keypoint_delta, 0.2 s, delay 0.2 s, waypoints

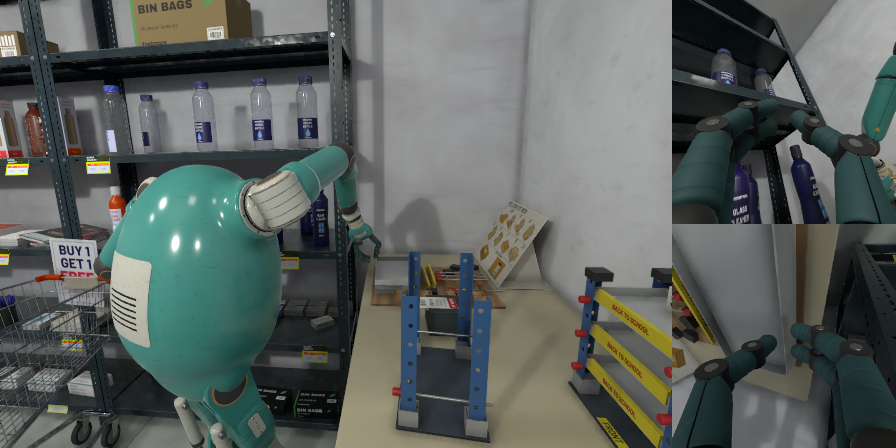R 121 429 1376, 37 90 22, -93 35 14, 13, tips 0 -16 145, 12 14 146, -12 14 146. L -344 217 1305, 51 -83 23, 72 27 -64, 12, tips 0 15 146, 12 -14 147, -12 -14 147. Base. Camera 539, -1 21 98, 100 3 0

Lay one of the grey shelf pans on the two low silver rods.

R507502504512493500505499500t500500500i500500500m500500500 L500500500496499502503502497t500500499i500500500m500500500 B500500500
